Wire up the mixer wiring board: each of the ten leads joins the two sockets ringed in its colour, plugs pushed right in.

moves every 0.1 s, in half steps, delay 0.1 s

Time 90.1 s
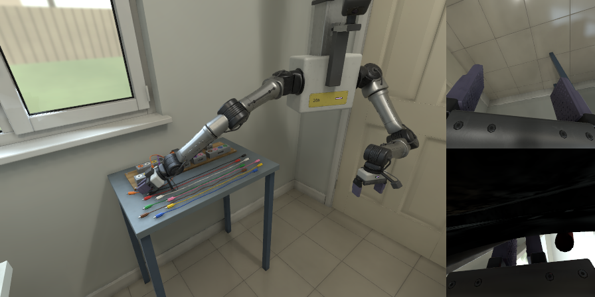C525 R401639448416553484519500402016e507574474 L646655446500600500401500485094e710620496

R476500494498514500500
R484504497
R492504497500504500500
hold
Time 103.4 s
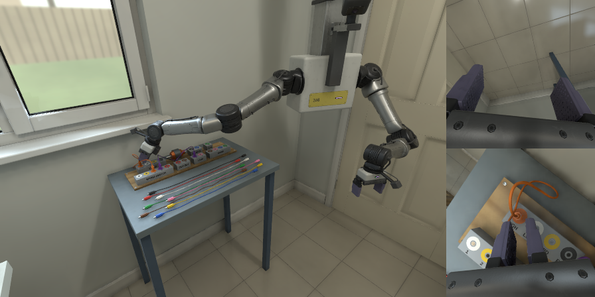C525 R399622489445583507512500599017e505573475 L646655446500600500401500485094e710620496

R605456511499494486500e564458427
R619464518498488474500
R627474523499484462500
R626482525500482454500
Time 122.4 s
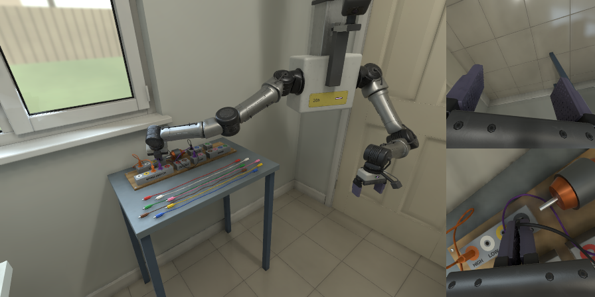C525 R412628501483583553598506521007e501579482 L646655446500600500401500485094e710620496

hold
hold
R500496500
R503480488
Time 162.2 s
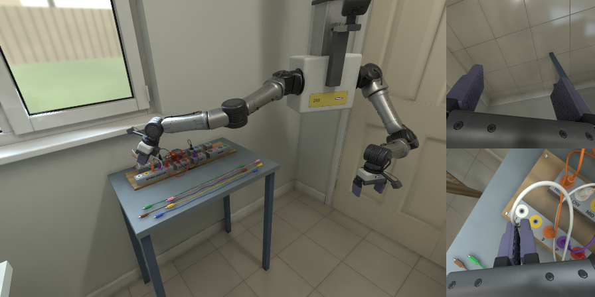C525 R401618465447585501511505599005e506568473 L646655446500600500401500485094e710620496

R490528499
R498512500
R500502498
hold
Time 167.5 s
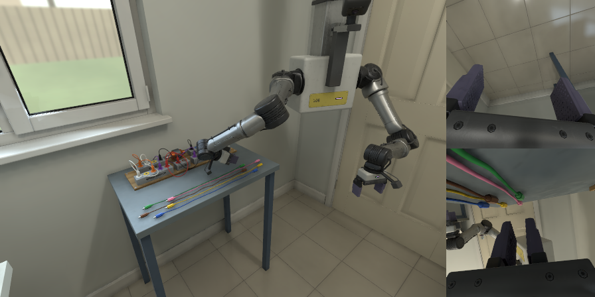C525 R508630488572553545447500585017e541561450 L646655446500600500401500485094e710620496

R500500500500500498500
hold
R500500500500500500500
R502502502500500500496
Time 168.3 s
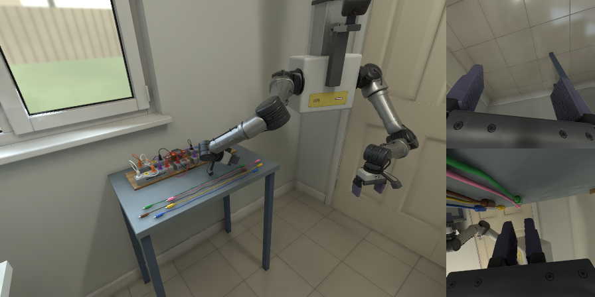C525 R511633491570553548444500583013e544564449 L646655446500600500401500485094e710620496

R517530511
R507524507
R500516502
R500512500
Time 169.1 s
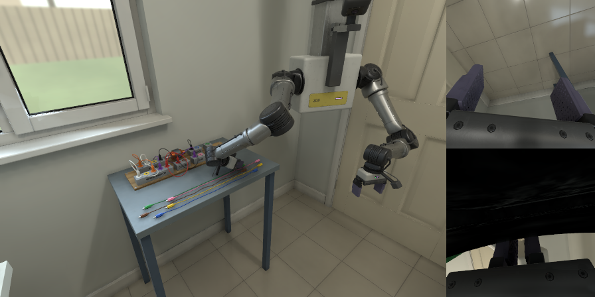C525 R514639494569553550441500581013e546568449 L646655446500600500401500485094e710620496

R500502500500500502500
hold
R500502502500500502500
hold
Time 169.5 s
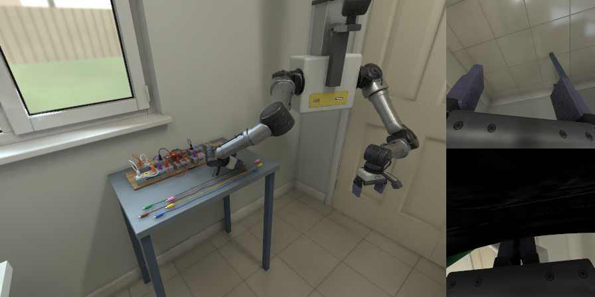C525 R514639493569553550441500581005e546568449 L646655446500600500401500485094e710620496

hold
hold
R494480499
R488452499500502502500
R480424500498508504500
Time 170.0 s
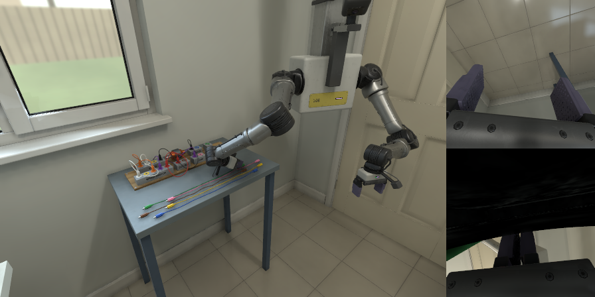C525 R514637494568553550441500581005e546565448 L646655446500600500401500485094e710620496

R476412500493518509500e482430498
R478420494488534519500e476418502
R485436487486550529500
R485454483489558535500
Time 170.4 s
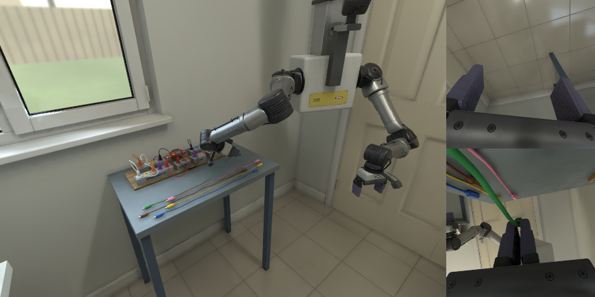C525 R509620493570563534456500590005e542549449 L646655446500600500401500485094e710620496

R481462482491560537500
R475470486495560540500
R469476491499560540500
R464480501503558538500
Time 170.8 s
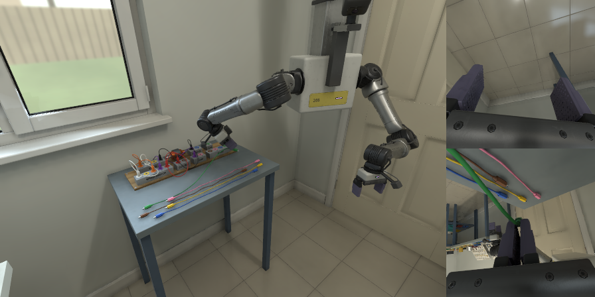C525 R505613489556583502499499600005e542540449 L646655446500600500401500485094e710620496

R463482509507558539500
R462486517513558537500
R462488523517560536500
R463492533521560534500
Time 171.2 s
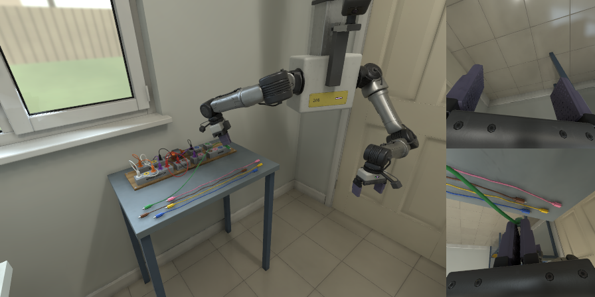C525 R497609492529595489541498591005e545540448 L646655446500600500401500485094e710620496

R466494543523558532500
R472496550528558528500
R477498556530558527500
R485502561532558523500
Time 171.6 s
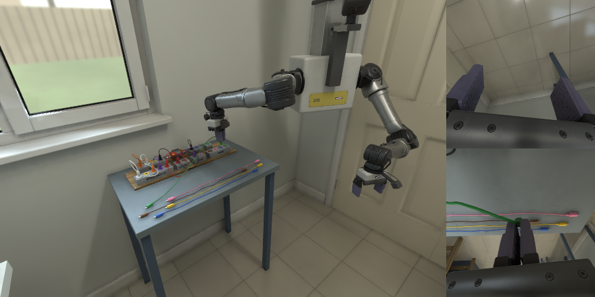C525 R490608501504600499576497565005e548547447 L646655446500600500401500485094e710620496

R492504566535558519500
R500508570537560513500
R508510571537560509500
R518516572540558505500
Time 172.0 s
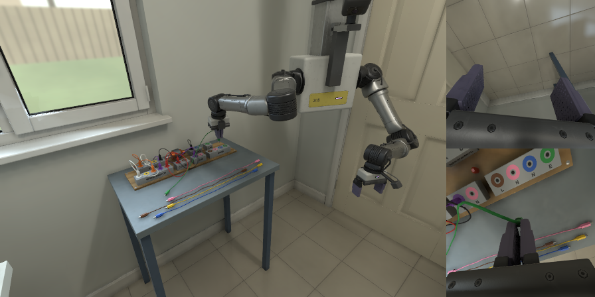C525 R489609515497597525596496527005e549558447 L646655446500600500401500485094e710620496

R524522570538556501500
R526534568534552499500
R523544562528544498500
R514548545516526497500
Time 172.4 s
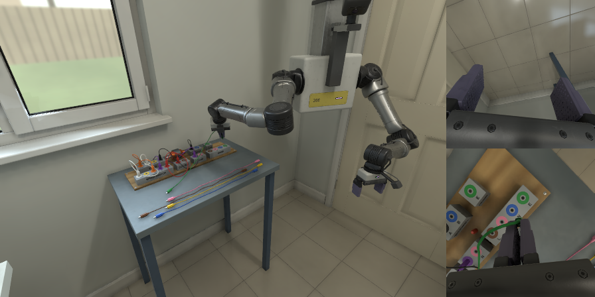C525 R494615529510587548599496487005e546572450 L646655446500600500401500485094e710620496

R506544527506510499500
R499528510
hold
hold
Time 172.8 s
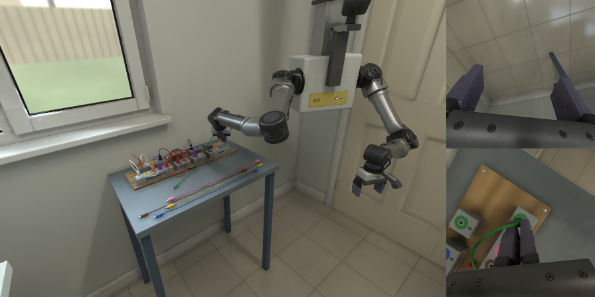C525 R495622535515585551598496479005e544577452 L646655446500600500401500485094e710620496

R500500500
hold
R502506500
R500510500
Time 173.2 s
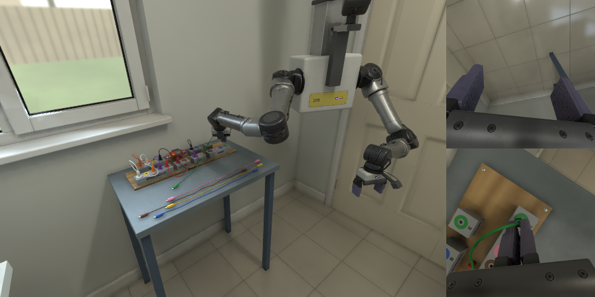C525 R495622535515585551598496479005e544577452 L646655446500600500401500485094e710620496

R500514500
R500514500
R500514498
R502514498
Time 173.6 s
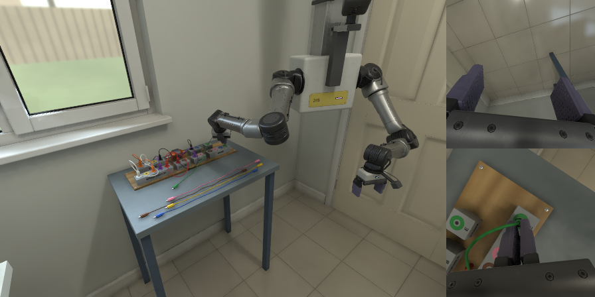C525 R495625535515585551598496479005e545578452 L646655446500600500401500485094e710620496

R502514498
R504516498
R506520497
R508524497
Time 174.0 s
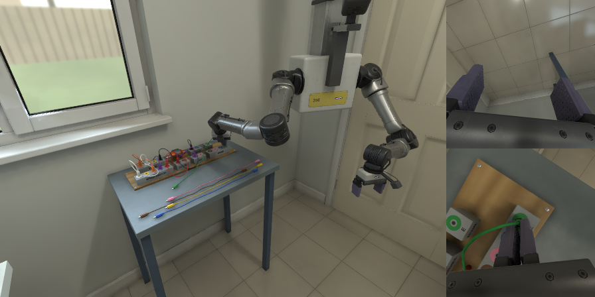C525 R495627534514584552598496479005e546580452 L646655446500600500401500485094e710620496

R508524497
R508520499
hold
hold
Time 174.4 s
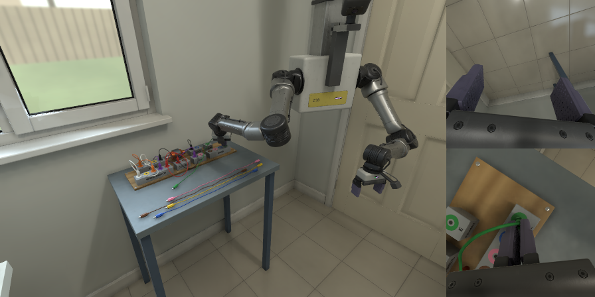C525 R495628534514584553598497479005e547580452 L646655446500600500401500485094e710620496

hold
R504510498496500500500
R500504500500500500512
R500502500
hold
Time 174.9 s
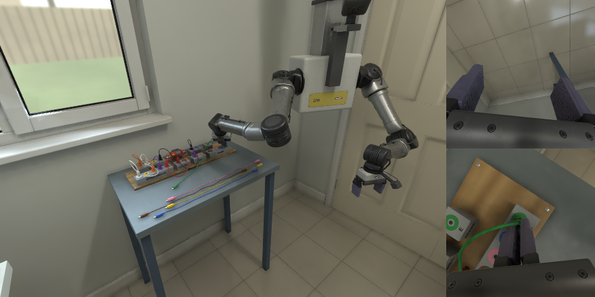C525 R495628534514583554598497479005e547581452 L646655446500600500401500485094e710620496

hold
hold
hold
R498496498
R495480486
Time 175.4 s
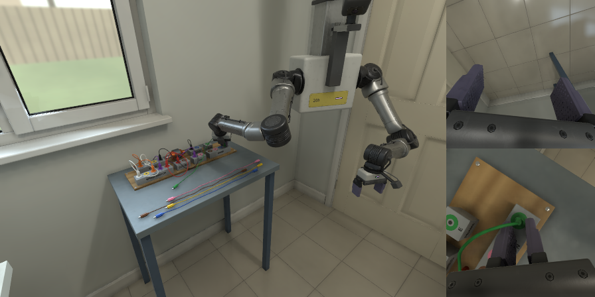C525 R495628534514584553598497479017e546580452 L646655446500600500401500485094e710620496

R488462471
R474448448496500502500
R460442426490502503500
R445450411475504506500
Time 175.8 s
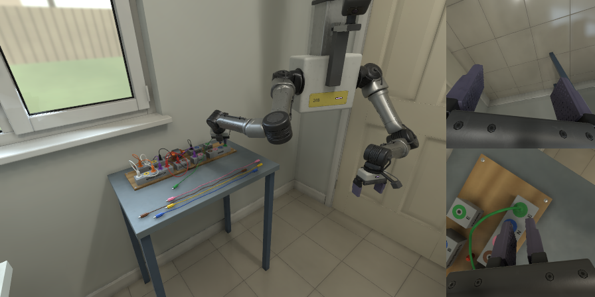C525 R492620526514585551598497479017e548573450 L646655446500600500401500485094e710620496

R436462404459506511500
R431476408445510515500
R433486414438510517500
R436496420434510521500
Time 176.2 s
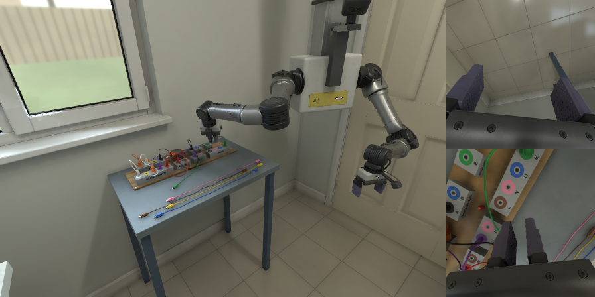C525 R479612507508597522597498475017e539556450 L646655446500600500401500485094e710620496

R438502425434512523500
R442508429434512523500
R441512433434512525500
R443518435434512527500
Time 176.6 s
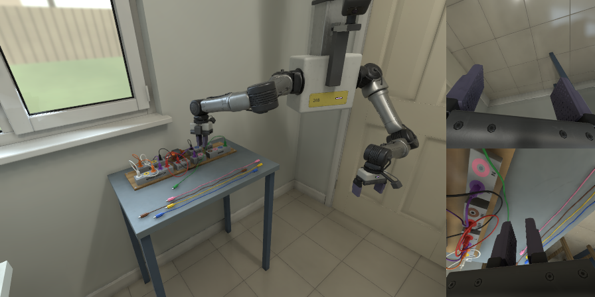C525 R466613491493597476595499468017e529543454 L646655446500600500401500485094e710620496

R443522437436512527500
R443528435438512527500
R441536437440512527500
R445546437448512526500
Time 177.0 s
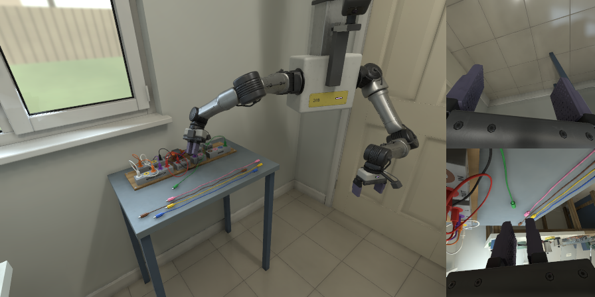C525 R454618477473574438592500460017e517541462 L646655446500600500401500485094e710620496

R451552444460510521500
R464550455477506512500
R476542470
R489526485
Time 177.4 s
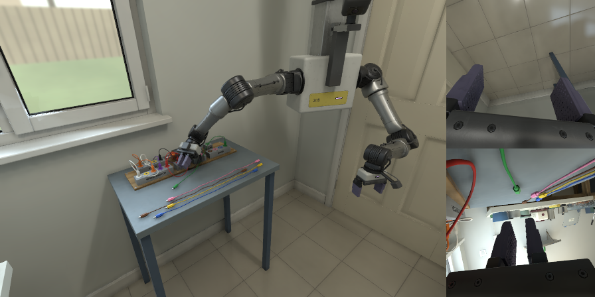C525 R445627467462553424590500456017e510547467 L646655446500600500401500485094e710620496

R496510496
hold
hold
R491512483500500500496
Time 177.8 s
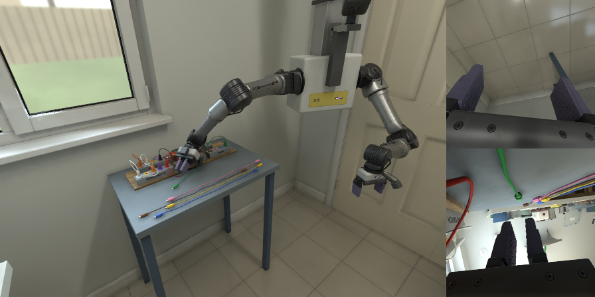C525 R444629466462553424590500455017e509548467 L646655446500600500401500485094e710620496

R485524467
R483532460
R487534467
R492530481
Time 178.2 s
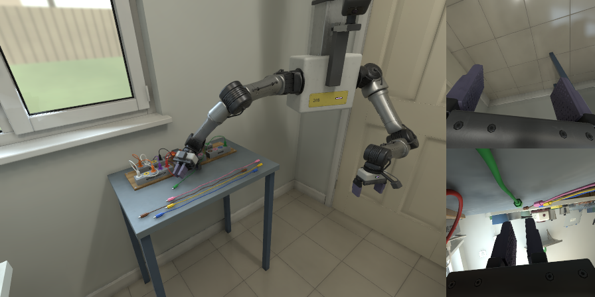C525 R441635459462553424590500456013e509552468 L646655446500600500401500485094e710620496

R495524492
R498518498
R500512500
R500506500
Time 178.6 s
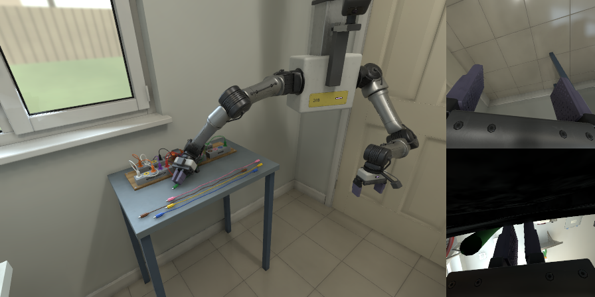C525 R440639457462553424590500455013e508555469 L646655446500600500401500485094e710620496

R500502500
hold
R500502500500500500487
hold
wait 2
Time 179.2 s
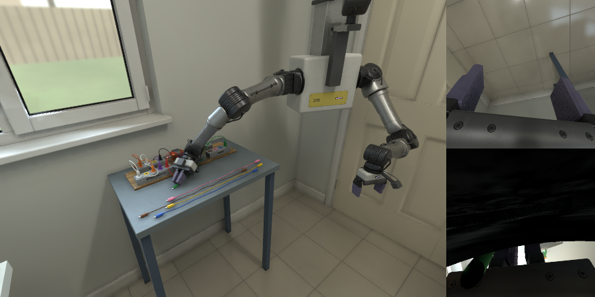C525 R440640458462553424589500455007e508556469 L646655446500600500401500485094e710620496

hold
hold
hold
hold
R505480506
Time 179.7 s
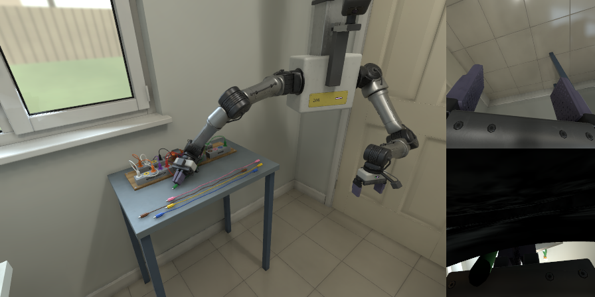C525 R440640457462553424589500455005e508556469 L646655446500600500401500485094e710620496

R510456519
R519434538502500498500
R530424553506498497500
R549422562519490492500
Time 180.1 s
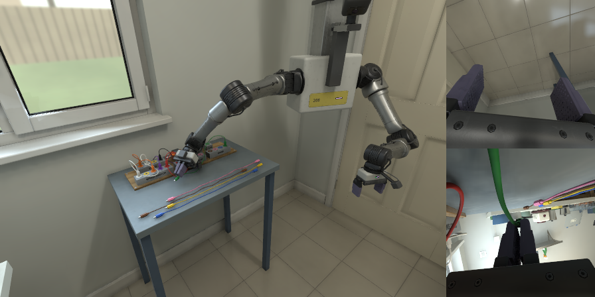C525 R444628465463555425590500456005e511547466 L646655446500600500401500485094e710620496

R569426566533484485500
R577436567544480482500
R579448567552478480500
R572460572556476481500
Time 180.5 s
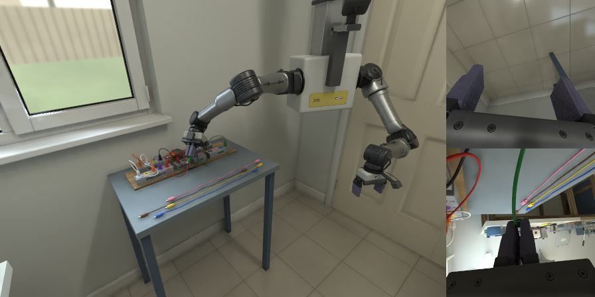C525 R459614479479578441595501468005e522539459 L646655446500600500401500485094e710620496

R566470580558474483500
R557478591559474487500
R548482596561474489500
R536488601563474491500
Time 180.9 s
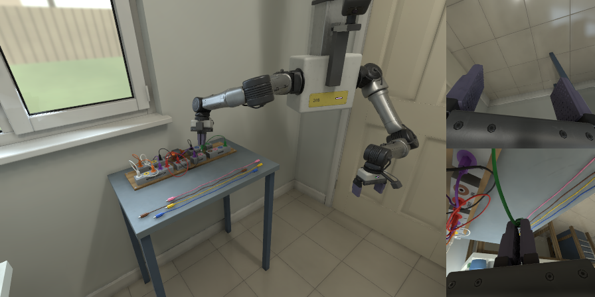C525 R471608497495597476599501486005e531544453 L646655446500600500401500485094e710620496

R525494606563474493500
R511502611562474497500
R499508610562474501500
R489518609562474503500
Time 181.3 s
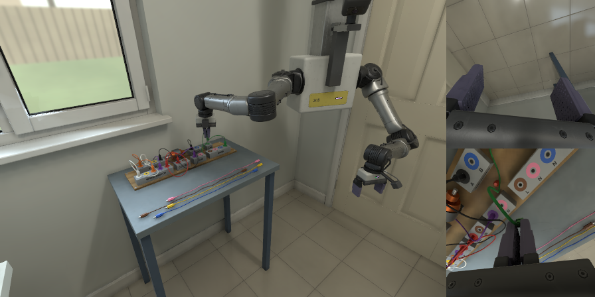C525 R474608519498598519600501505005e533560453 L646655446500600500401500485094e710620496

R481528607558476505500
R482540599546480506500
R487548585534486507500
R493550560518492505500
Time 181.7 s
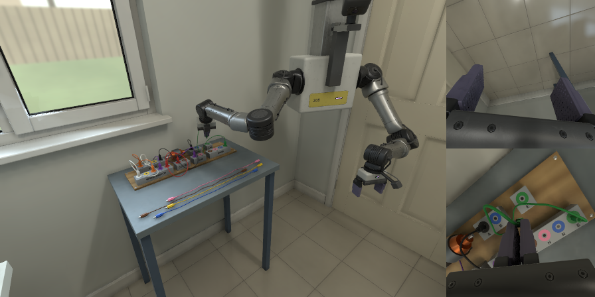C525 R470616539489586549598501519005e532579457 L646655446500600500401500485094e710620496

R499544534
R501526514
hold
R500500498500500500500
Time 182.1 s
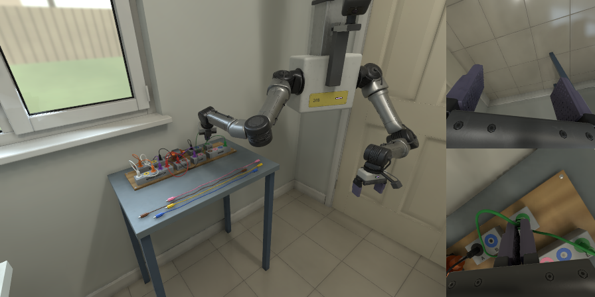C525 R470622544488585551598502521005e531583459 L646655446500600500401500485094e710620496

R500500498
hold
R500506500
R500510500
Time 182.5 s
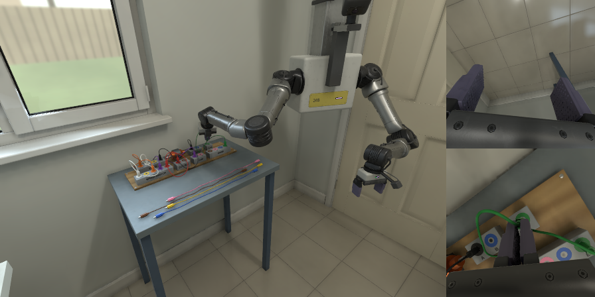C525 R470622544488585551598502521005e531583459 L646655446500600500401500485094e710620496

R500514498
R500514498
R502514500
R502514500
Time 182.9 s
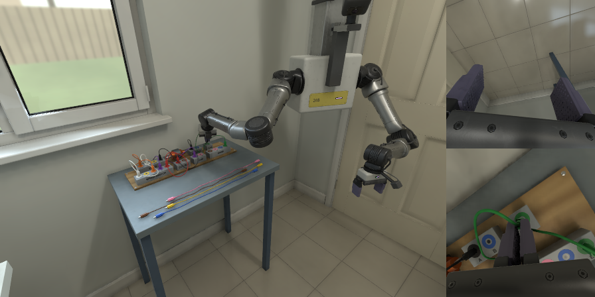C525 R470625544488585551598502521005e531584460 L646655446500600500401500485094e710620496

R502516500
R504518498
R506522499
R508526499
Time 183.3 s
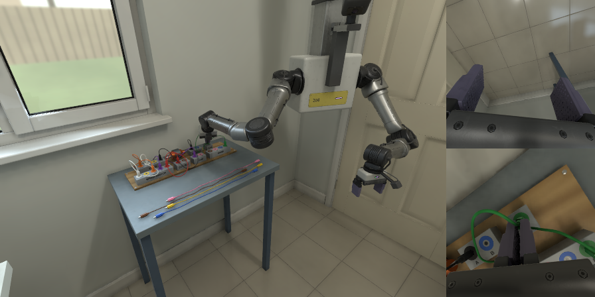C525 R471627543487584553598502521005e533585460 L646655446500600500401500485094e710620496

R510524499
R510522499
hold
R510522497
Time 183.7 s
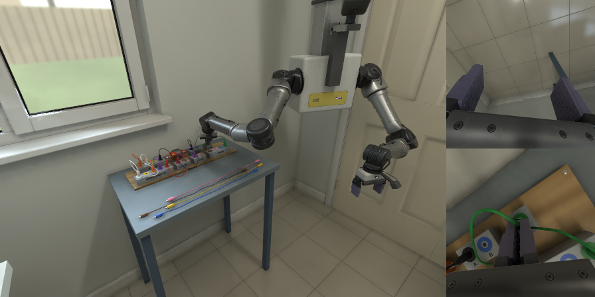C525 R471628544486583554598503521005e534586459 L645655446500600500401500485094e710620496

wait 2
R504512498496500498500
R500504500500500500512
R500502500
hold
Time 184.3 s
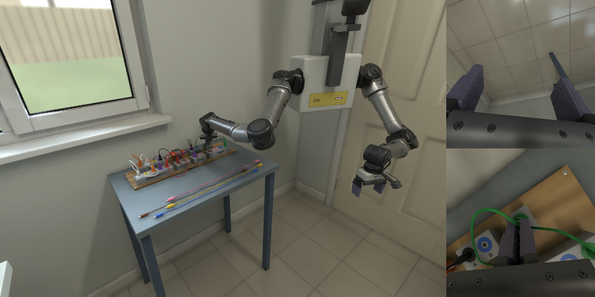C525 R471628544486583554598503521005e534587460 L646655446500600500401500485094e710620496

hold
hold
hold
R500496498
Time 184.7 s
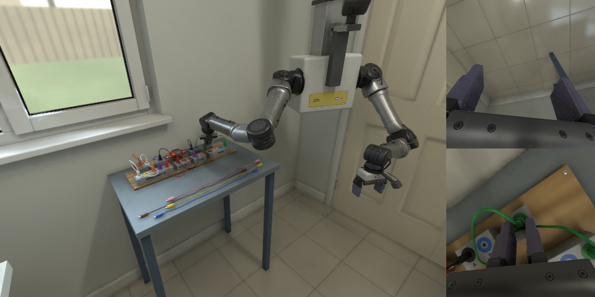C525 R471628544486583554598502521017e533586460 L646655446500600500401500485094e710620496

R505480486
R510462471
R522450450498496500500
R530444430492492497500
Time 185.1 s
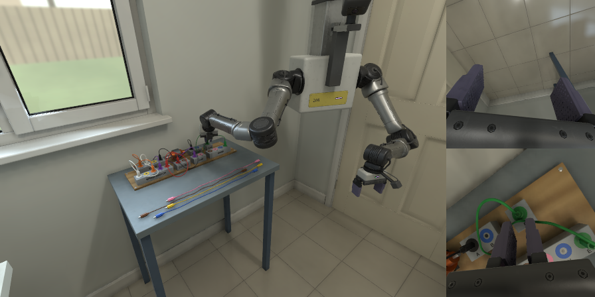C525 R473621538486584553598503522017e538582456 L646655446500600500401500485094e710620496

R531452412481478492500
R528464404469464487500
R526478404463454485500
R526486410461450481500e522434482
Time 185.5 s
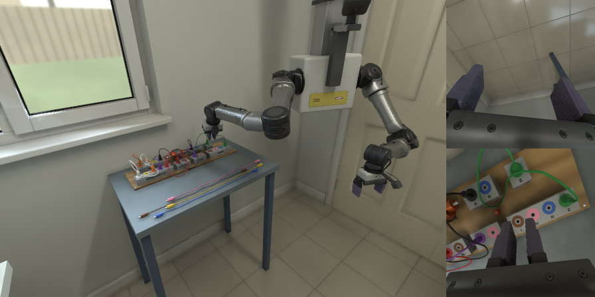C525 R480613516483594528588502547017e547568449 L646655446500600500401500485094e710620496

R531494418464450477500
R538496425464450473500
R546500432466450469500
R551502438471448465500
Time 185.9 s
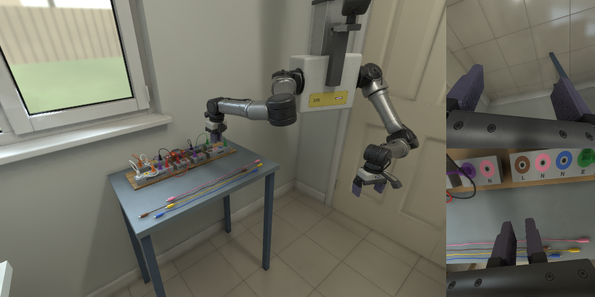C525 R487612503495600503569501572017e549555447 L646655446500600500401500485094e710620496

R557504449475448464500
R560504459477450460500
R561506469479450458500
R562508477484448456500
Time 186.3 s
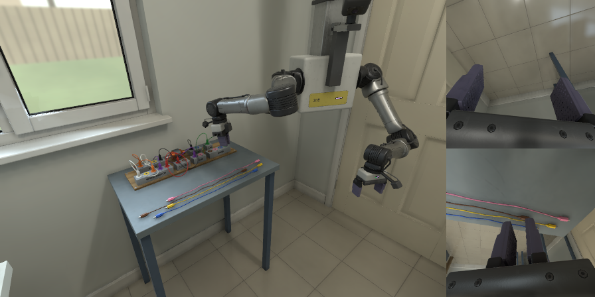C525 R501613493529595489533501594017e548548447 L646655446500600500401500485094e710620496

R563512487488448455500
R562514497492448455500
R558516507498450456500
R553518515502448456500
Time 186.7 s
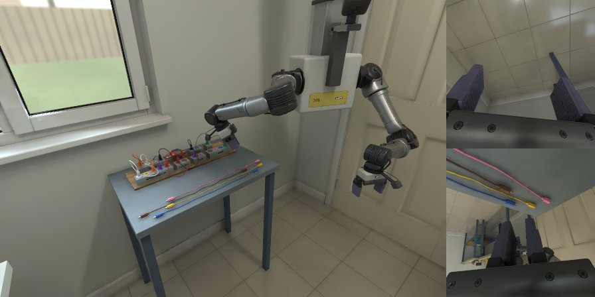C525 R514616493559580502496500600017e548549447 L646655446500600500401500485094e710620496

R548522522506448454500
R544528526510450457500
R542538526511454461500
R540546521513460467500
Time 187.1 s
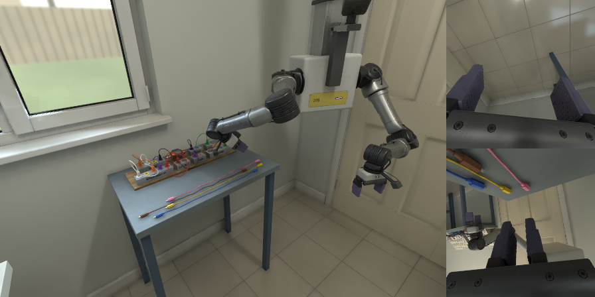C525 R522621497574561528465500594017e551558447 L646655446500600500401500485094e710620496

R533546513508474481500
R526540504503490492500
R514524501
R504508500
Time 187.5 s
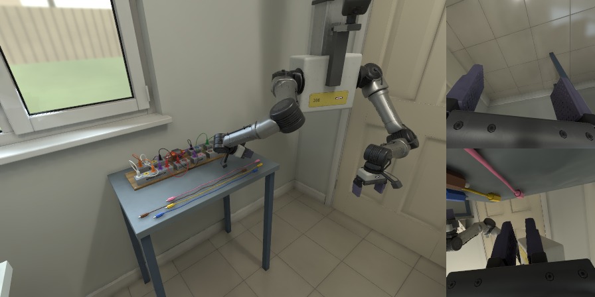C525 R528629499576553539454500589017e555565447 L646655446500600500401500485094e710620496

hold
hold
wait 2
R515512509500492500496
R531524517500484500500
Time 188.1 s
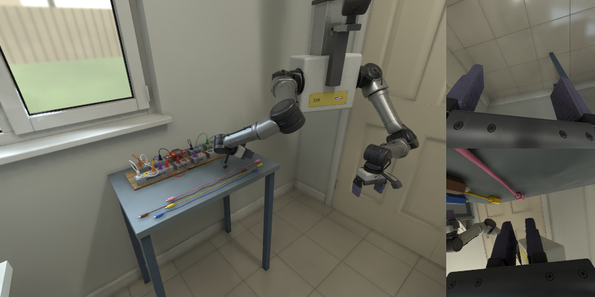C525 R528630499576553539454500589017e556565446 L646655446500600500401500485094e710620496

R537532519500480500500
R531532517500484500500
R517530511500490500500
R506524504
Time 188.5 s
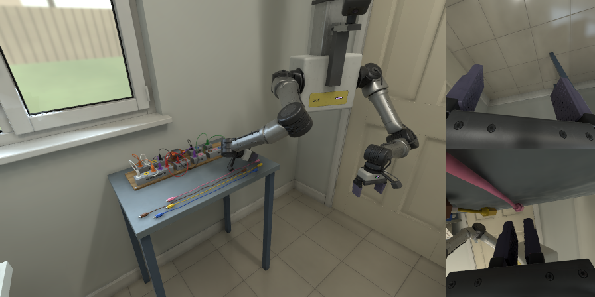C525 R535636503570553548444500583013e563570446 L647655446500600500401500485094e710620496

R500518502500498502500
R500512500
hold
hold
